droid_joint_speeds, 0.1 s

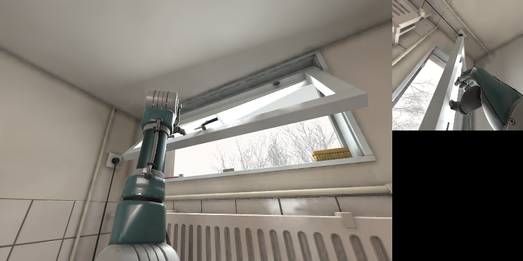R joints 133 13 -4 45 -40 -72 -91, 432 -475 1996, 1 -99 14, 99 2 13, 37, tips 15 21 124, 21 73 126, 4 73 125, -13 73 122, -28 76 109. Torso joints 914. Camera 91 -62 1747, 48 -76 44, -85 -53 0

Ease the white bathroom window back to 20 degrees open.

[-0.11, 0.07, 0.04, 0.16, 0.06, 0.00, -0.08, 0.62, 0.000, 0.000, 0.000, 0.000, 0.000, 0.000, 0.000, 0.000, 0.000, 0.000, 0.000, 0.000, 0.000, 0.000, 0.000, 0.000]
